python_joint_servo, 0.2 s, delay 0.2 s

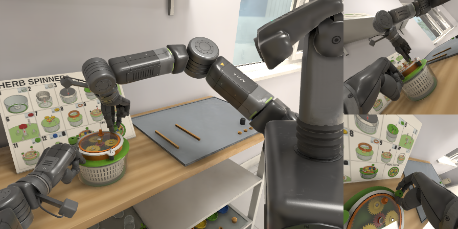R joints 133 16 -118 76 95 -104 124, 581 -174 130, 0 0 -100, 24 -97 0, 14, tips 15 31 124, 24 61 125, 5 61 125, -10 42 56, -22 42 51. L joints 102 38 -101 85 13 33 76, 578 -8 96, 15 -75 -64, -12 63 -77, 0, tips 21 -44 80, 17 -51 125, 6 -44 74, -10 -40 66, -22 -39 60. Torso joints 175. Base. Camera 182 385 467, 30 -86 -40, -94 -34 2
right.servo_j([2.326, 0.284, -2.058, 1.333, 1.656, -1.820, 2.167])
right.gripper.move(0.014)
right.move_thumb(0.015, 0.031, 0.124)
right.move_index(0.024, 0.061, 0.125)
right.move_middle(0.005, 0.061, 0.125)
right.move_ring(-0.010, 0.042, 0.056)
right.move_little(-0.022, 0.042, 0.051)
left.servo_j([1.785, 0.659, -1.771, 1.477, 0.223, 0.582, 1.324])
left.gripper.move(0.000)
left.move_thumb(0.021, -0.044, 0.080)
left.move_index(0.017, -0.051, 0.125)
left.move_middle(0.006, -0.044, 0.074)
left.move_ring(-0.010, -0.040, 0.066)
left.move_little(-0.022, -0.039, 0.060)
torso.move(0.175)
base.move(0.000, 0.000, 0.000)

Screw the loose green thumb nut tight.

right.servo_j([2.270, 0.115, -2.174, 0.965, 1.923, -2.015, 2.488])
right.gripper.move(0.000)
right.move_thumb(0.019, 0.060, 0.112)
right.move_index(0.021, 0.046, 0.120)
right.move_middle(0.005, 0.047, 0.118)
right.move_ring(-0.011, 0.042, 0.056)
right.move_little(-0.021, 0.042, 0.051)
left.servo_j([1.782, 0.659, -1.773, 1.478, 0.221, 0.579, 1.322])
left.move_index(0.017, -0.050, 0.124)
left.move_middle(0.006, -0.043, 0.074)
left.move_ring(-0.010, -0.041, 0.067)
left.move_little(-0.022, -0.039, 0.059)
